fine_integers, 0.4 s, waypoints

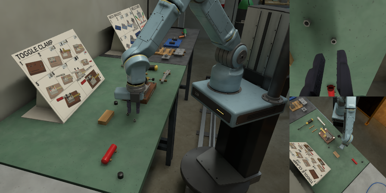R 574 100 907, -1 -1 -100, -89 46 0, 21. Base. Camera 823 767 1363, -34 -80 -49, -92 39 1
57409,9993,90686,16306,-26730,55,2090,0,0,0

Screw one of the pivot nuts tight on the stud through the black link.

57601,9739,86363,16249,-26866,-29,2090,-8,-11,-5
